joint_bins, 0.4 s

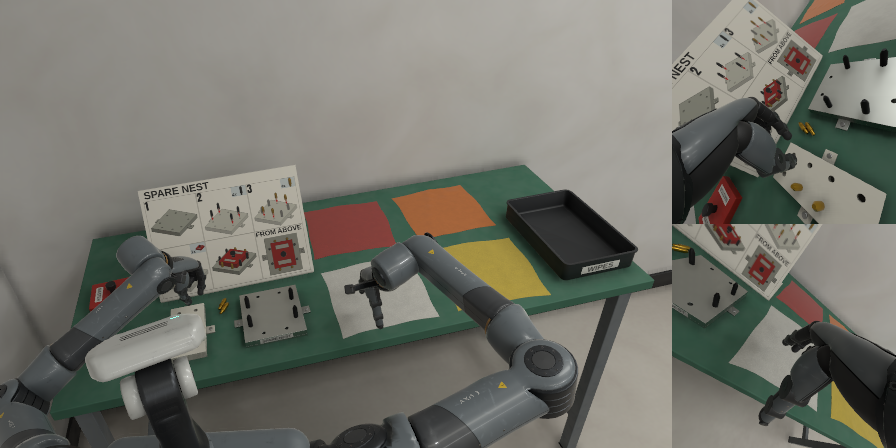R joints 64 92 -58 104 -93 56 -157, 571 -265 921, 0 0 -100, 99 17 0, 96, tips 17 -13 122, 29 106 123, 6 107 125, -18 107 121. L joints 50 53 -34 106 57 -78 28, 646 169 918, 0 1 -100, -93 37 0, 11, tips 17 -27 124, 25 -66 125, 6 -44 75, -13 -40 66. Torso joints 519. Base. Camera -315 -205 1778, 82 1 -58, -3 -100 -6

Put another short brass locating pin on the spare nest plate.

128 128 128 128 128 128 128 255 128 128 128 128 128 128 128 128 128 128 128 128 109 147 149 133 162 137 81 30 128 128 128 128 128 128 128 128 128 128 128 128 128 128 128 128
